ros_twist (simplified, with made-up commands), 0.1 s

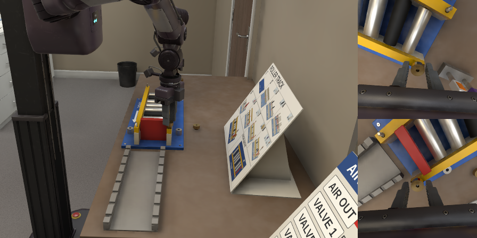R 387 -137 92, 0 0 -100, 48 88 0, 32. L 386 258 81, 0 0 -100, -35 94 0, 32. Base. Camera 415 -1182 573, 0 91 -42, 100 1 3

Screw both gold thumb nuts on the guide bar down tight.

right_twist: {linear: {x: 0.002, y: -0.005, z: -0.002}, angular: {x: 0.00, y: 0.00, z: 0.00}}
right_gripper: {position: 0.018}
left_twist: {linear: {x: 0.000, y: 0.000, z: 0.000}, angular: {x: 0.00, y: 0.00, z: 0.00}}
left_gripper: {position: 0.000}
cmd_vel: {linear: {x: 0.000, y: 0.000}, angular: {z: 0.00}}
